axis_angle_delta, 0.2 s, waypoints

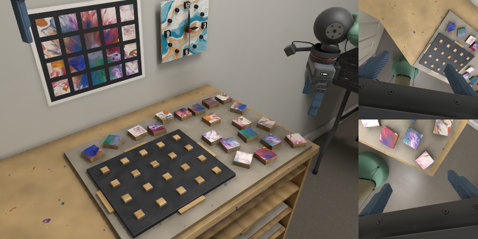R 452 -659 188, 2 1 -100, 38 -92 0, 110. L 872 -67 431, 0 0 -100, 0 -100 0, 110. Camera 334 146 611, 48 -68 -56, -81 -58 1

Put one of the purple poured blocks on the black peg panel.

right position: -0.2 -0.8 -1.4; rotation: 0.01 0.01 1.00 4.5
left position: 0.0 0.0 0.0; rotation: -0.57 -0.81 0.08 0.1
